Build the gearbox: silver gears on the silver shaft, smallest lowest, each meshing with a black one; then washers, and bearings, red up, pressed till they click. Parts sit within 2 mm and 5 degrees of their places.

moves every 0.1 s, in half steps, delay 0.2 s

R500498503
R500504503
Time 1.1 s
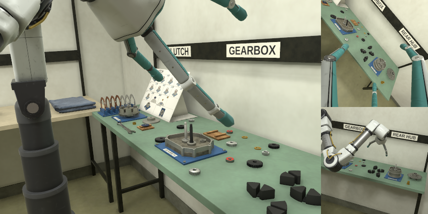C513 R515508348561553559576485437175t500404700i583548700m417548700e401520338

R500516503e507520501
R500536503e509540502
R500554503e507556504
R500564503e506562505
R500560503e506560502
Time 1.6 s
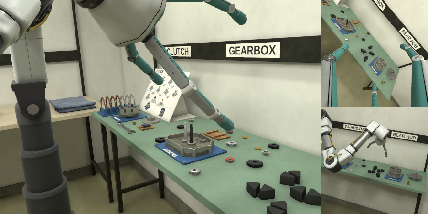C513 R515510348561553559576485437175t500404700i583548700m417548700e401523339

R499558504e507560501
R500548503e510556498
R500534503e511546496
R500516503
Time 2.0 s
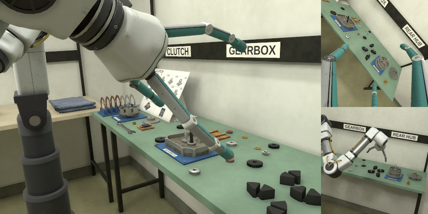C513 R515521348561553559576485436175t500404700i583548700m417548700e402533340

hold
hold
hold
hold
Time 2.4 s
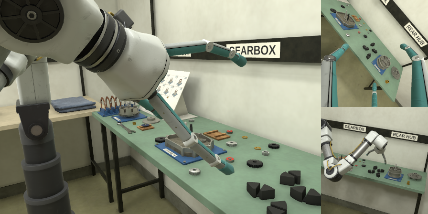C513 R515525348561553559576485436175t500404700i583548700m417548700e403539339

hold
B503505500
B509515500
B516528500
B522540500
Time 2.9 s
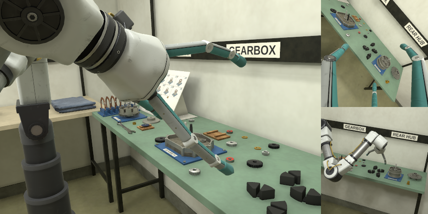C513 R515526349560553560576485436175t500404700i583548700m417548700e403539340

B528549499
B531555499
B533557500
B532556500
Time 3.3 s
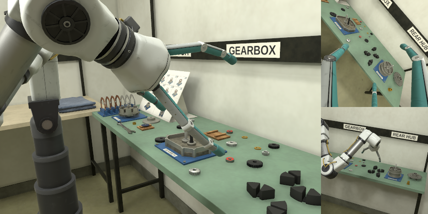C513 R516525369561553559576485436175t500404700i583548700m417548700e403539357

B531552500
B527546500
B523538500
B517528500
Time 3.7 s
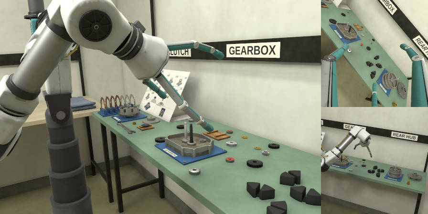C513 R517525397561553559576484437175t500404700i583548700m417548700e404539384

B510516500
hold
hold
hold
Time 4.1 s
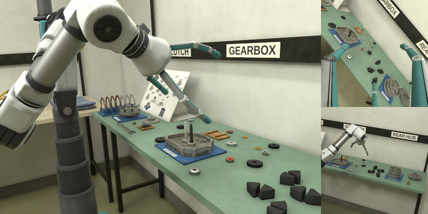C513 R518525408561553559576484436175t500404700i583548700m417548700e406539398

hold
hold
hold
hold
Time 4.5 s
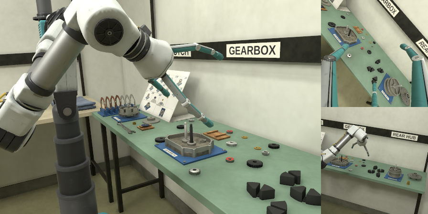C513 R519526406560553559576485436175t500404700i583548700m417548700e407539398

hold
hold
hold
R504498511t500502500i498499500m502499500
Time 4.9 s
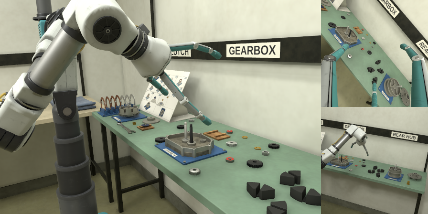C513 R518525407561553559576485436175t500404700i583548700m417548700e406539398

R507500519t500508500i493496500m507496500
R507500519t500512500i490494500m510494500
Rt500511500i490494500m510494500
Rt500511500i491495500m509495500
R500498503t500511500i490495500m510495500
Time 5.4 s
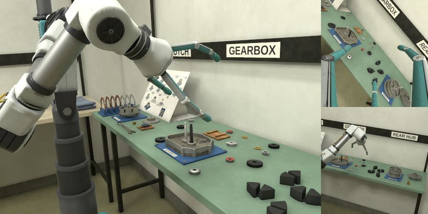C513 R519526409561553559576485436159t500414700i574543700m426543700e406539398

Rt500511500i491495500m509495500
Rt500511500i491495500m509495500
Rt500511500i491494500m509494500
Rt500511500i491494500m510494500
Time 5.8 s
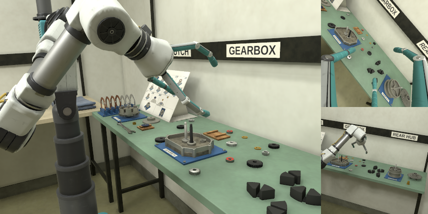C513 R520526409561553559576485436132t500428700i563536700m437536700e406539398

R500496506t500511500i490494500m510494500
Rt500511500i490495500m510494500
Rt500511500i490495500m510494500
R499496504t500511500i490494500m510494500
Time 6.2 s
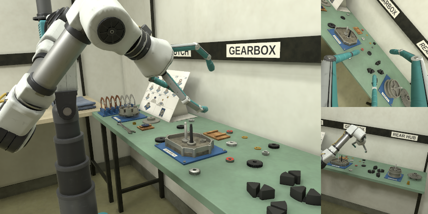C513 R520526409561553559576485436104t500442700i551529700m449529700e406539398

Rt500512500i490494500m510494500
Rt500512500i490494500m510494500
Rt500512500i490494500m511494500
Rt500512500i489494500m511494500
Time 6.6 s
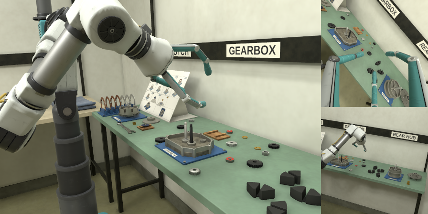C513 R520525410561553559576485436072t500459700i537522700m463521700e406539398

R500498506t500512500i489494500m511494500
R507500511500498500500t500506500i495497500m505497500
R515500523503496500500t500504500i495497500m505497500
R523502535503492500500t500505499i495497499m505497499e530508499
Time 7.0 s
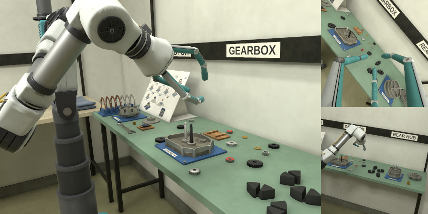C513 R520525410561553559576485436045t500472700i526515700m475515700e406539398

R533502548506490500500t500512496i485491495m515491495e540512502
R541500560506488500500t500499500i499499500m501500500e551516504
R547500574506486500500t500496501e560514503
R553498589507482498500e567516504
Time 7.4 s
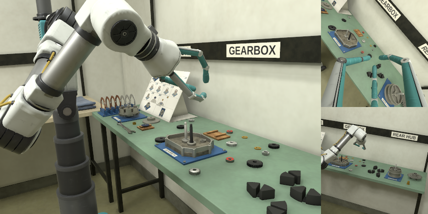C513 R523526415558552563578486439023t500482697i516509697m485509697e410540398

R558494601507478498500m497502501e577514505
R561490614507476498500e586512507
R560484624505474497500m499500500e594510509
R558480636504474498500e600506511
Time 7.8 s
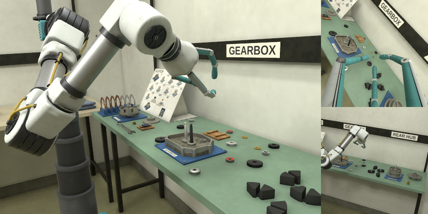C513 R532526430551549571584488447037t500475699i522512700m479513700e420543399

R555474643503472497500e605500512
R551470650500470497500e609494513
R544464655498470496500e613486514
R538462657495470496500e615478516
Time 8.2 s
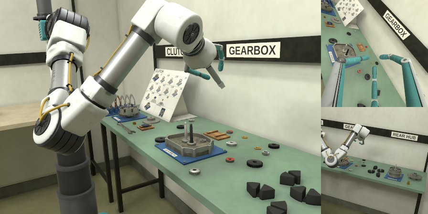C513 R541523452540547579591488460037t500475699i522512700m478513700e435544401

R528460657493470496500e614470517
R517458653490470494500e612460516
R510460647487472494500e608452515
R503462639482474493500e603442514
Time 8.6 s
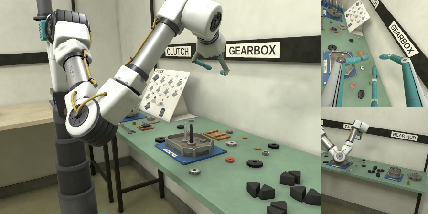C513 R546517478527549583596485477037t500475699i522512700m478513700e454541403

R497468628480476493500e596434513
R493472614477478493500e588428511
R489480600477482493500e577424508
R490486583474486494500e567420504
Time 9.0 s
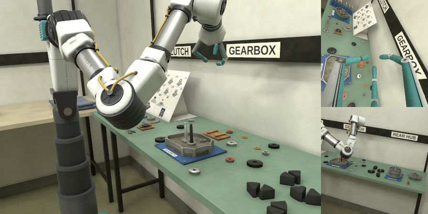C513 R547512502515558580598480496037t500475699i522512700m478513700e476528405

R490496568474490494500e554416498
R493500549471494494500e542412491
R497508531471500494500e530410486
R501512511471504494500e520410483
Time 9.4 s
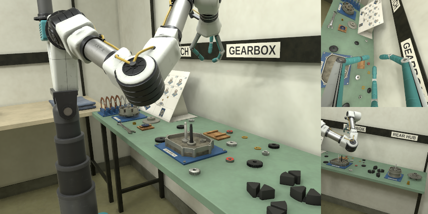C513 R546511513512568573597478505037t500475699i522512700m478513700e485517406

R504516495473506495500e508412478
R508518481473510495500e498414472
R511520468474512497500e489418470
R515522455476516498500e478422464
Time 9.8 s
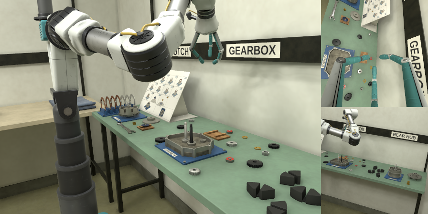C513 R547515513516579559597476507037t500475699i522512700m478513700e490499403

R514524443479518498500e472430466
R514524436482520500500e467438464
R513524432483520501500e464446465
R512524429486522501500e460452464
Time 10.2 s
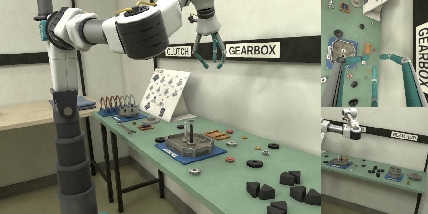C513 R549519506521585548597475502037t500475699i522512700m478513700e488490400

R509524427487522502500e457462464
R505524429490522502500e456470465
R503524432490520502500e456478471
R502524436493520502500
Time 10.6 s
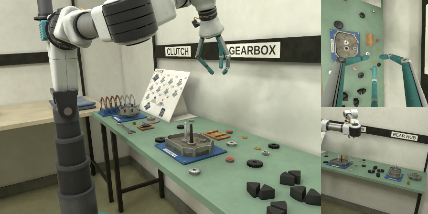C513 R552523493525589538597476492037t500475699i522512700m478513700e482482395

R499522442495518503500
R497520445496516505500e462488476
R495518454497514503500e467490480
R495516459497512503500
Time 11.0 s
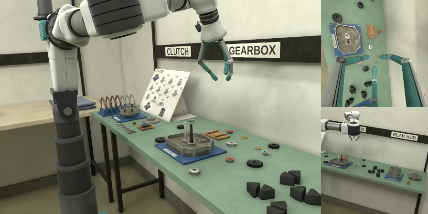C513 R553528482527591532596477483037t500475699i522512700m478513700e476479390

R494512466499512502500
R493510474499510502500
R495508481
R496506489
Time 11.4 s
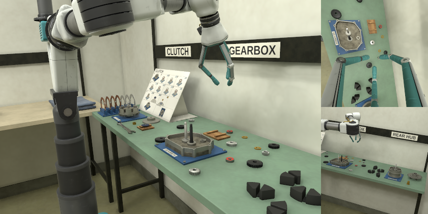C513 R553531475528592529595479476037t500475699i522512700m478513700e471478388

R497502495500502500500
Re497504497
hold
Re501508498
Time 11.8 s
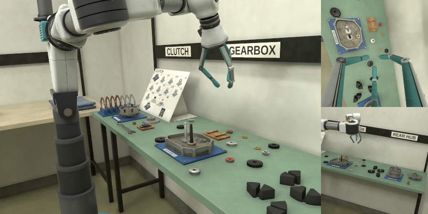C513 R552532473528592529594479474037t500475699i522512700m478513700e469477386

hold
Re501508498
hold
R497496500500500500500
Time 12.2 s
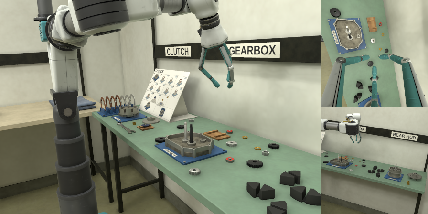C513 R552532473528592528594479474037t500475699i522512700m478513700e469477386

R503502503498498499500
R520524507491492495500
R543550510483484489500
R564576514476474485500
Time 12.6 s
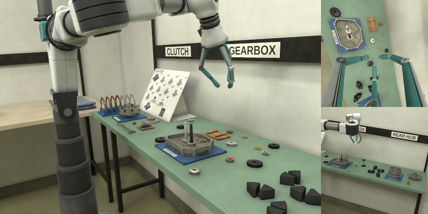C513 R553533473528592528594478475037t500475699i522512700m478513700e470478387

R575594516471470481500
R575606516467466480500
R572612517466466479500
R568618515464466480500
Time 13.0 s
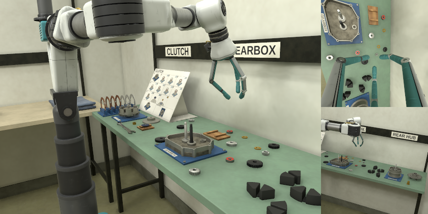C513 R563545474532593520595469491037t500475699i522512700m478513700e477482391

R562620516463466482500
R557624514463466482500
R551624514466468484500e544554550
R541616511476478488500
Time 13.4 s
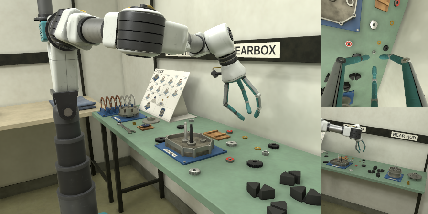C513 R575565476538592509591461516038t500475699i522512700m478513700e487490399

R533598507
R520564504495496496500
hold
hold
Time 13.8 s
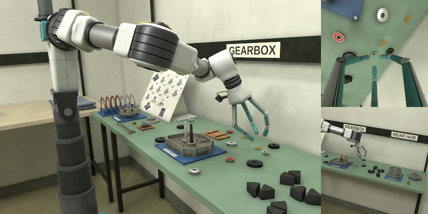C513 R583583477543590502585459532038t500475699i522512700m478513700e493498406

hold
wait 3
R494496500
hold
R496496499
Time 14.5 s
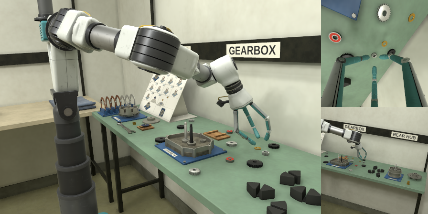C513 R584586477543590502585459532038t500475699i522512700m478513700e494500408

hold
R497496500
hold
hold
R506502500499500507500
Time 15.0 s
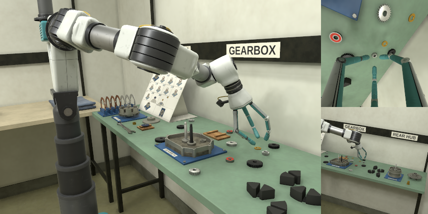C513 R584586477543590502585459532038t500475699i522512700m478513700e494500407

R520510501499500520500
R530516502497500531500
R536518504499500538500
R531518503498500540500
R529518503498500543500
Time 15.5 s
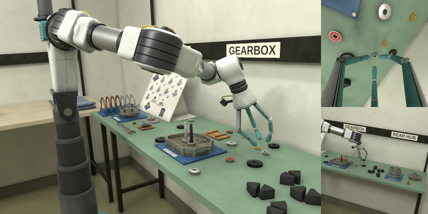C513 R586587476535593501588466532038t500475699i522512700m478513700e497501411

R523524504498500540500
R520532504499500538500
R510536503500500528500
R504536501
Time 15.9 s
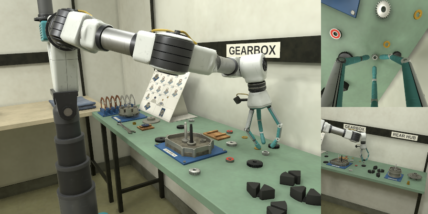C513 R590592476513599500594488533038t500475699i522512700m478513700e506503424

R499528502
R497516500499500502500
R497504500
Ri499500500m501500500
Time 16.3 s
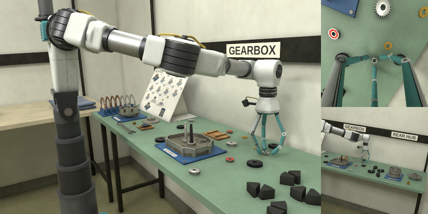C513 R591598477500600500595500533038t500475699i522512700m478513700e510506434

Rt500505500i495498500m505497500
hold
Rt500505500i496497500m505497500
Rt500505500i496497500m505497500
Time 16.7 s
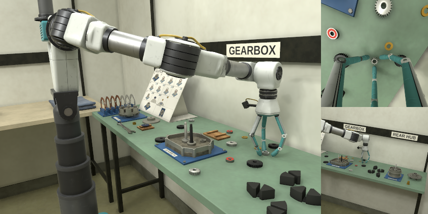C513 R591599477500600500594500533035t500476699i521512700m479512700e510507435

Rt500505500i496497500m505497500
Rt500505500i495497500m505497500
Rt500503499i495497498m505497498
Rt500506497i489494495m510495495
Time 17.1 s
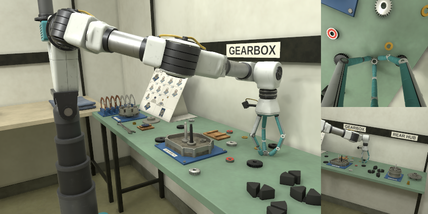C513 R591599477500600500594500533023t500482700i516509700m485509700e510507435

Rt500511496i483490493m516492493
Rt500511496m516493494
Ri483491494
Ri483493494
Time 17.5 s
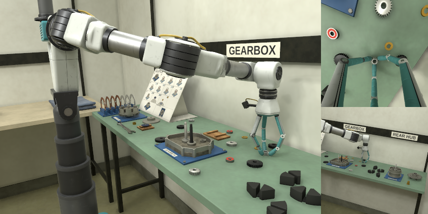C513 R591599477500600500594500533020t500484699i516509699m486507699e510507435

Ri483494494
hold
hold
R497480500
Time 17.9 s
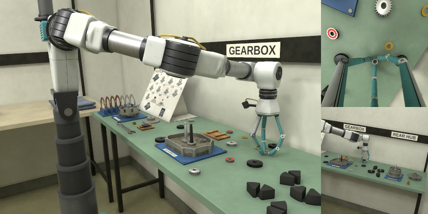C513 R591599477500600500594500533019t500486698i515507699m486508699e510507435

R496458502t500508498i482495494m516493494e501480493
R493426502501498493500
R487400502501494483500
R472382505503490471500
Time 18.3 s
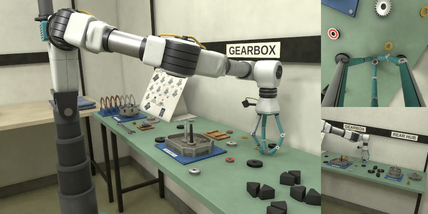C513 R591597477500600500594500533019t500486698i515507699m486508699e510506434

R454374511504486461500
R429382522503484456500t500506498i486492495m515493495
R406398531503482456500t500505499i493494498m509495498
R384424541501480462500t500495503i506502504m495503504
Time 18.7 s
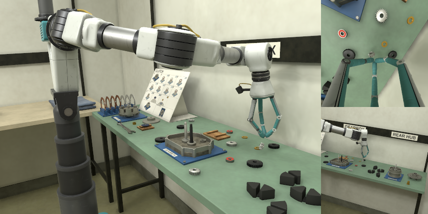C513 R588578478516599502591484538000t500493696i504504696m495503696e502497417

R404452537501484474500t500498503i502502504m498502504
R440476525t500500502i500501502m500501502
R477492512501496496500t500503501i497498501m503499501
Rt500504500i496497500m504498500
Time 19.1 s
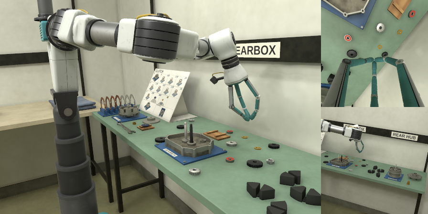C513 R575566483535594504583467546005t500490699i508504699m493504699e495494406

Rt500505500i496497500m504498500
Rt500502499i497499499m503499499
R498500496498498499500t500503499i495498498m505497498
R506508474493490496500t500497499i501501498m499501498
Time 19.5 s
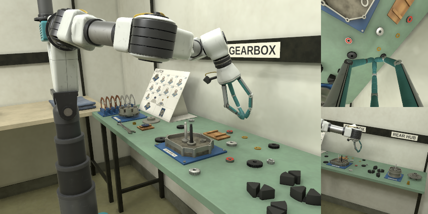C513 R572565484537593505581465547000t500493700i506503700m495503700e493493405

R515522448485480496500t500488500i510506499m489506499
R525536424480470493500t500482500i516509500m484510500
R527550415475464492500i515509501m485509501
R527562415472462492500t500492500
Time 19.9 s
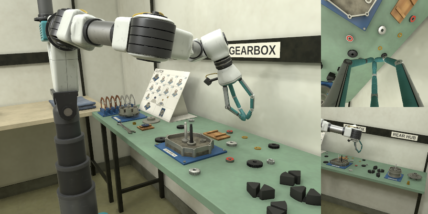C513 R573567481538592504579466551005t500490699i507504699m493504699e492493404

R526570420472464492500i503502500
R521574431477470493500
R517570446485480496500
R510546467493488496500
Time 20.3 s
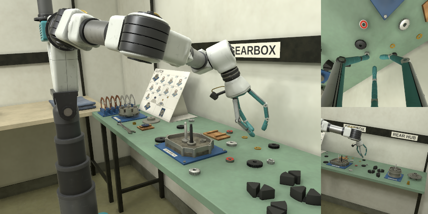C513 R579576467541591499565472571038t500475700i522513700m478513700e489493400

hold
R500504494
hold
hold
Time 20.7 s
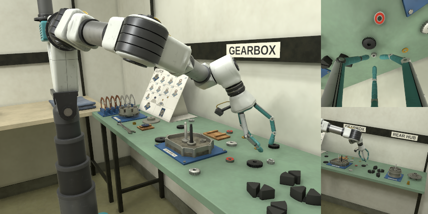C513 R581585460543590497557475578038t500474700i522513700m478513700e487495400

R499498502499500502500
R510506501500500513500
R524512499501500524500
R533516499503502534500
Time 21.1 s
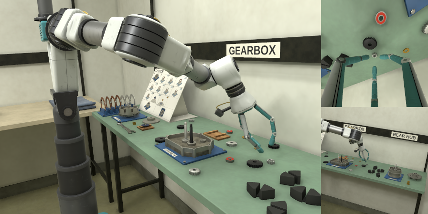C513 R581586459542591497558477578038t500474700i522513700m478513700e488495400

R534518500503500539500
R530520499504500542500
R528520500504500542500e564518580
R521528502503500539500
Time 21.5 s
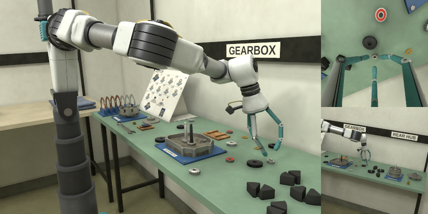C513 R585590459525597498561486578038t500474700i522513700m478513700e493497406

R517534501502500535500
R509536502501500524500
R502534501
R497524500
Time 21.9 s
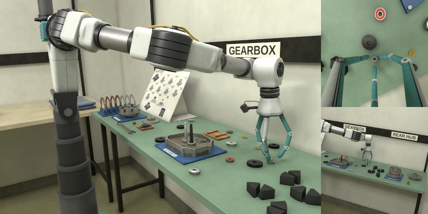C513 R588595459503600500563498578038t500474700i522513700m478513700e503500418

hold
hold
Rt500503500i497498500m503498500
Rt500505500i495497500m505497500
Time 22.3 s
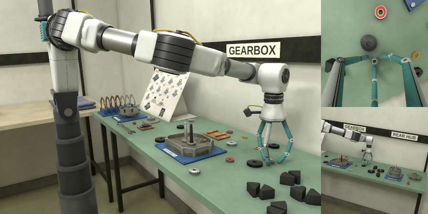C513 R588599459500600500563500578038t500474700i522513700m478513700e506503423

Rt500505500
Rt500505500i495497500m505497500
Rt500505500i495497500m505497500
Rt500505500i495497500m505497500
